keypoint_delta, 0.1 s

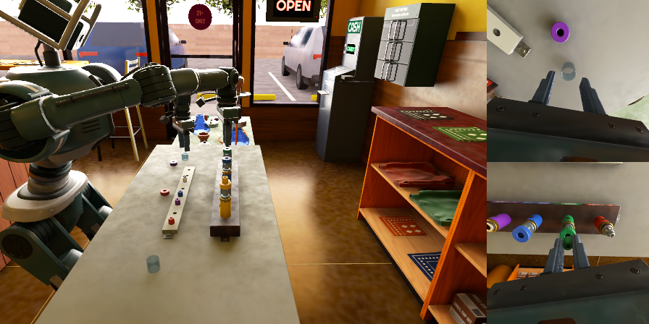R -50 340 969, 0 100 0, -28 0 96, 15. L -240 445 1184, 0 100 0, -55 0 83, 43. Base. Camera 506, 1 40 92, 100 -2 0

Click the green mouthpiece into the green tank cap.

R499509499496499515505499486 L500500500 B500500500
